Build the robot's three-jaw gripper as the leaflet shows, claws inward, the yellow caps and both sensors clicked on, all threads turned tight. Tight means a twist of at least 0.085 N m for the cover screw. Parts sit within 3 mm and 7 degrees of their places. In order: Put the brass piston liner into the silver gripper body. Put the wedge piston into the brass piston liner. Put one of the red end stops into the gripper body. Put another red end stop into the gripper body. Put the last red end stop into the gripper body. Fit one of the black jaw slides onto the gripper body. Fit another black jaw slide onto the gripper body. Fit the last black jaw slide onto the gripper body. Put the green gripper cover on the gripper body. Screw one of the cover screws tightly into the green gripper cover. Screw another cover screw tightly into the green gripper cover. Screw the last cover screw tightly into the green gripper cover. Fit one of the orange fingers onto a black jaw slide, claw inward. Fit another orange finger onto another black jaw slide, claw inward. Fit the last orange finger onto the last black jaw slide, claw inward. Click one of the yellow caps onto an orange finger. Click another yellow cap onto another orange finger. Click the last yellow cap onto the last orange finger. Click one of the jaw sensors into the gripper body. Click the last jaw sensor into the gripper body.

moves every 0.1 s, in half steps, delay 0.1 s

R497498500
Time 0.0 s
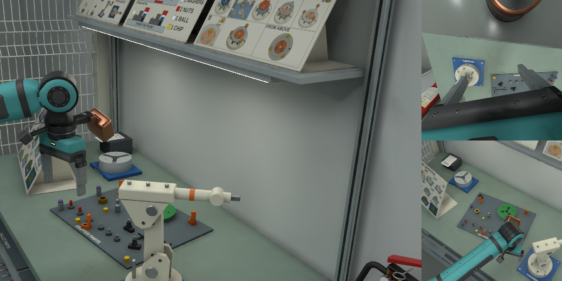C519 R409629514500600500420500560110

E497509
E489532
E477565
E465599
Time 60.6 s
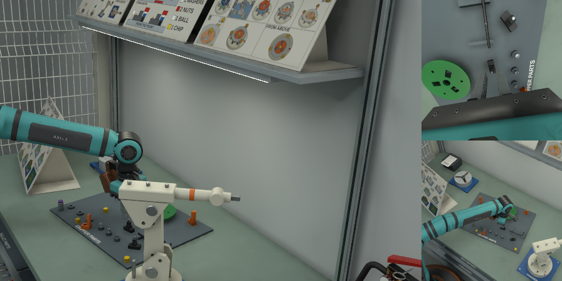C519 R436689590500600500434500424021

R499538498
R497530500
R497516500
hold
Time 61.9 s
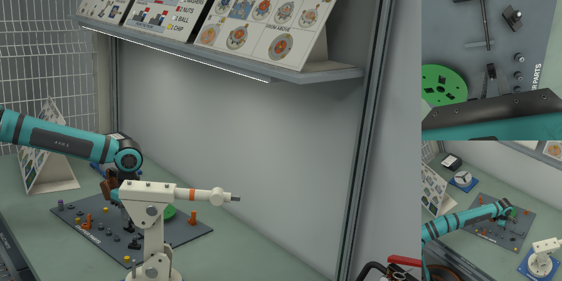C519 R436695590500600500434500424021

hold
hold
R497498500500498500479
hold
hold
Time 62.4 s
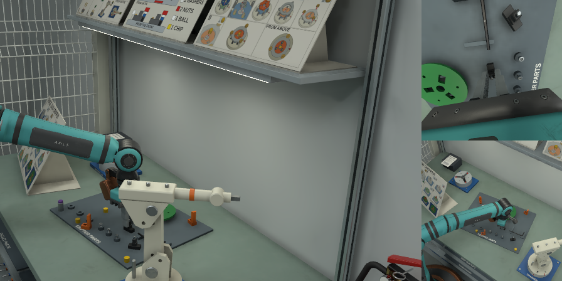C519 R436695590500600500435500424009

hold
R499480498
R499450498
R495412507
R491382523
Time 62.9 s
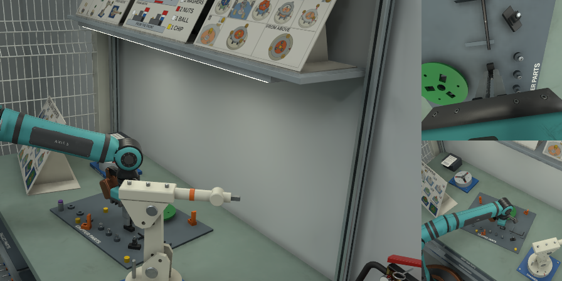C519 R436691590500600500435500424009

R480382554500498500500
R471408593500496500500
R463442626500494500500
R456468647500494500500
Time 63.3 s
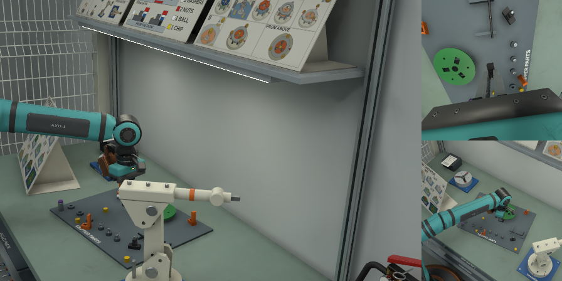C519 R434674600500600500436500423009

R452480656502492499500
R451486658503492500500
R450488659503490500500
R451490659501490502500
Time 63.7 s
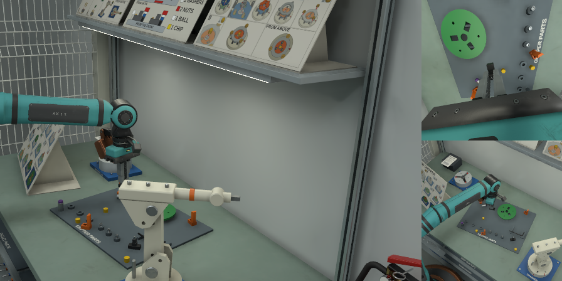C519 R426671625500600499439500421009

R450490660501490502500
R451488660503490500500
R451490660503488500500
R450488661502488499500
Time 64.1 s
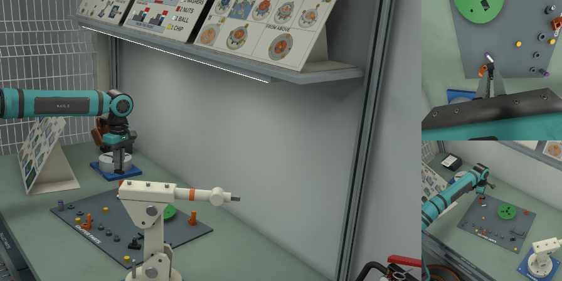C519 R419669651500600499444500417009

R450490660500488500500
R450490660500490500500
R450490660503490501500
R451490660503490501500
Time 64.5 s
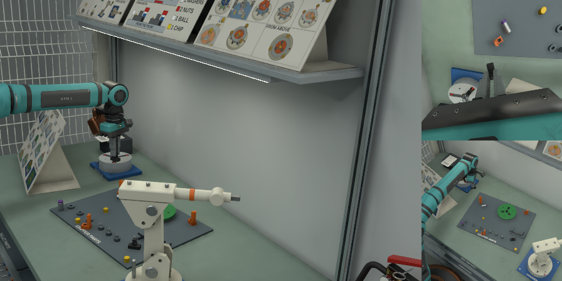C519 R411668678500600499449499414009

R452488660503490501500
R452490660500492500500
R456506651500494500500
R459530632500494500500
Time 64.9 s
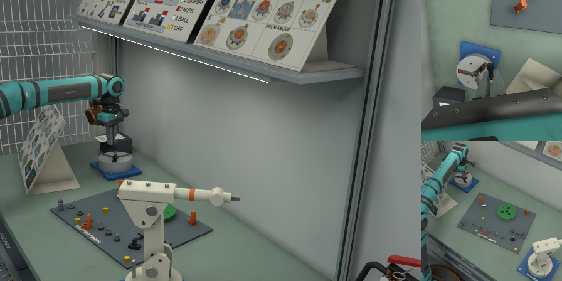C519 R403666704500600499454499411009

R470560599
R482582558503496501500
R492580524
R498556505
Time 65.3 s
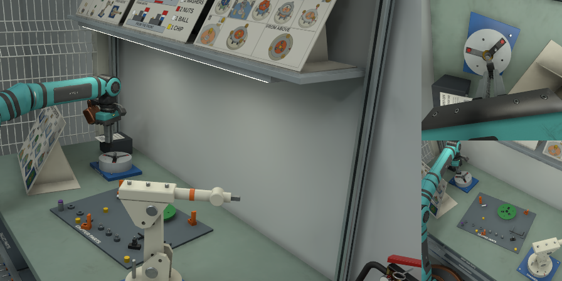C519 R399676720500600499456499410009

hold
R499508498
hold
hold
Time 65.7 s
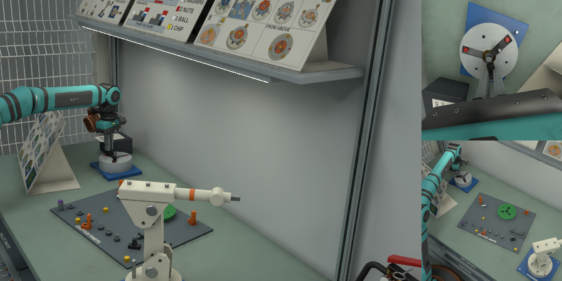C519 R398681720500600500456500410009

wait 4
R501496497
hold
hold
R499498498
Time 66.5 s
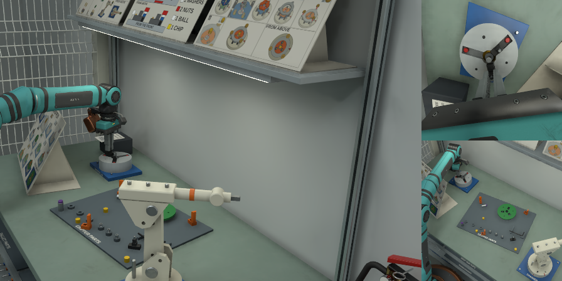C519 R399681720500600500456500410009

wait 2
R497500499
R497504499
R497506499
R499506498
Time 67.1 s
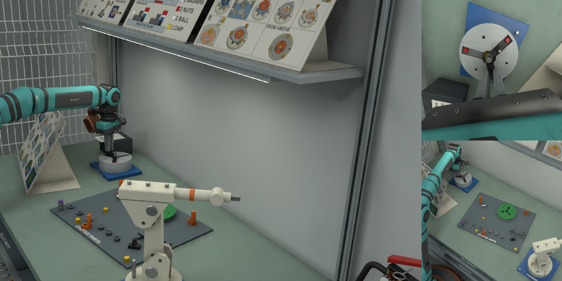C519 R399682720500600500456500410009

R499504498
hold
hold
hold
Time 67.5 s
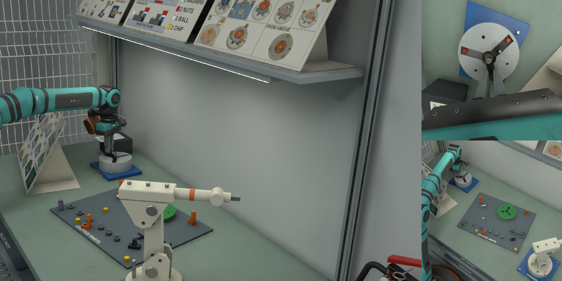C519 R399683720500600500456500410009

R499502498
R499508498
R500512500
R500512500
hold
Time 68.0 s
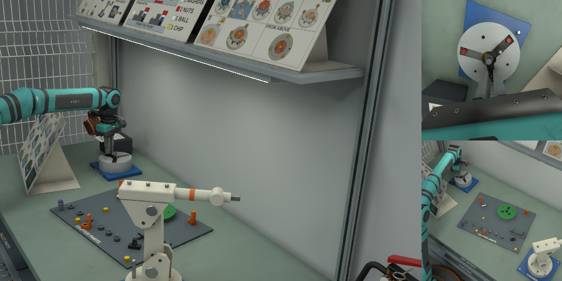C519 R399685720500600500456500410009

hold
hold
hold
R500498500502500499512
hold
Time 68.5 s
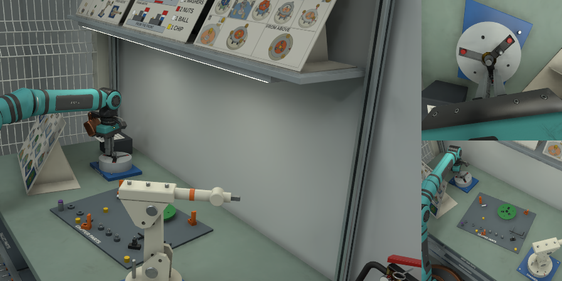C519 R399686720500600500456500410009

hold
R499498498500500500500
R498482496
R499456494
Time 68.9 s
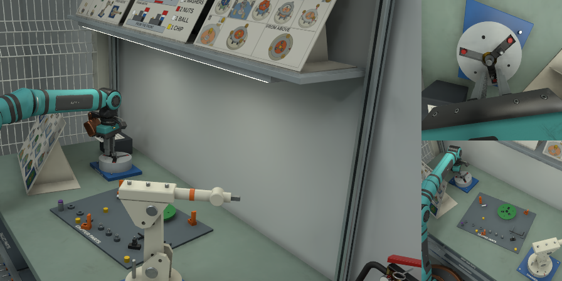C519 R399686720500600500456500410021

R506436475500508500500
R515434439500518500500
R527448402500532500500
R534470373500546500500
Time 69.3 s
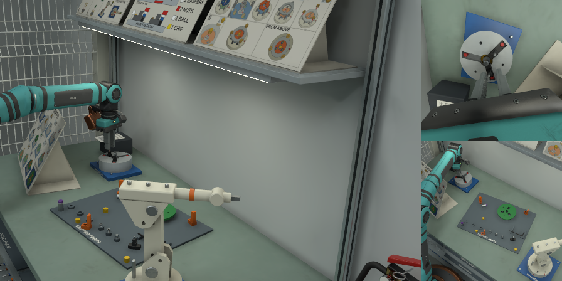C519 R401676713500600500449500414021

R539486358500556500500
R541494352500566500500
R540496350500572500500
R541498349499578499500
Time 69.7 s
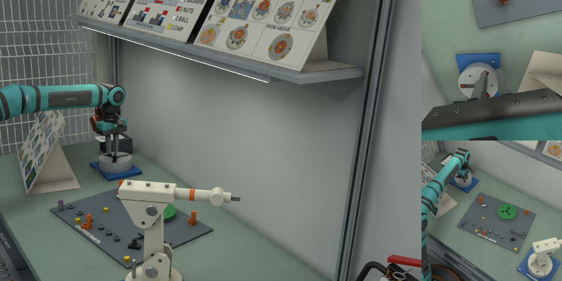C519 R408675689499600501422500437021

R540498349498582499500
R541498350498586499500
R541496351498590499500
R542498350498592499500
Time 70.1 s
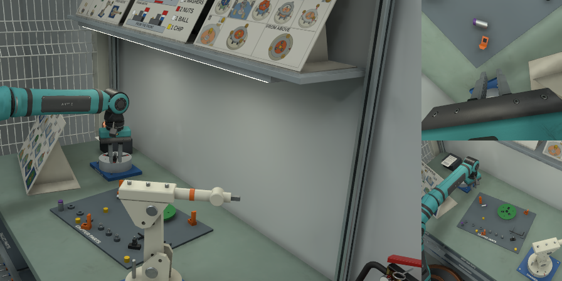C519 R415675664500600501402500481021

R540496349498594500500
R541498348498596500500
R541498348498596500500
R541498350498596498500
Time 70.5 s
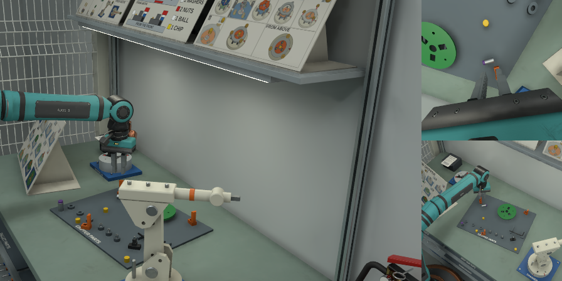C519 R422675639499600501406499535021

R541498351497596499500
R540496351499594498500
R541496349499592498500
R541496349499590499500
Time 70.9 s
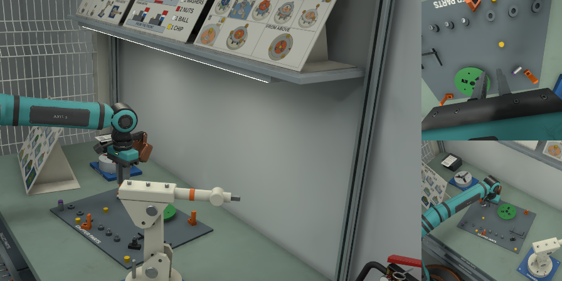C519 R429675615500600501438499578021

R541498349497586500500
R541498350497580501500
R542498350498574499500
R542498350498570499500
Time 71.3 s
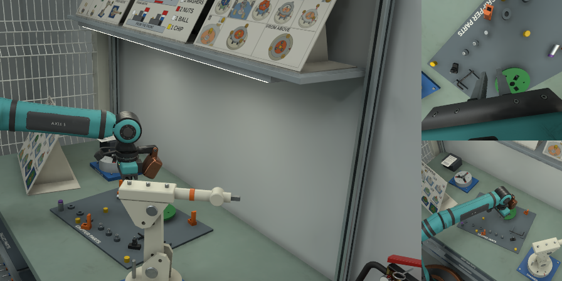C519 R436675590499600501481499598021

R540508357498562500500
R536526369496554500500
R528552398496540500500
R517578436498526498500
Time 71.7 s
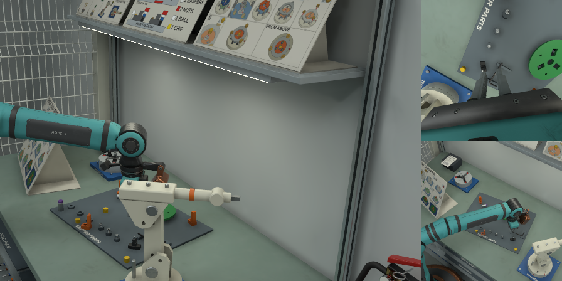C519 R442678568499600501514499599021

R508576471498514498500
R500550490
hold
hold
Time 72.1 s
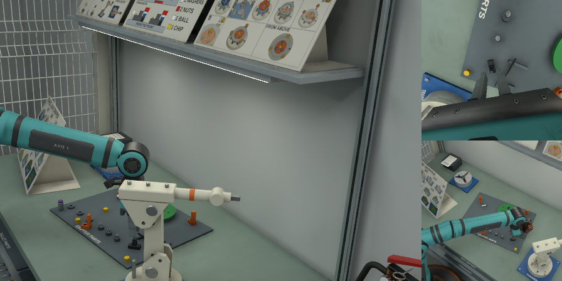C519 R444689564500600500520500598021

R498498500
hold
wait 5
R498516502
R498532502
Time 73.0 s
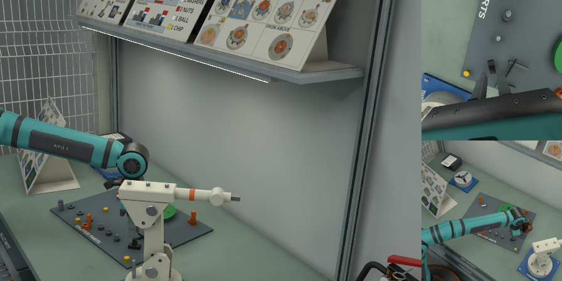C519 R444689564500600500520500598021

R500538500
R498530498
R498516498
hold
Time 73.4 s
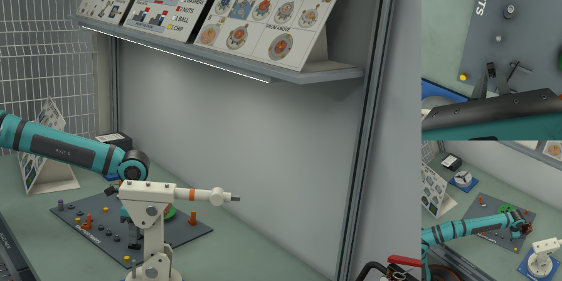C519 R444695564500600500520500598021

R498500500
hold
hold
R498496500500500500479
hold
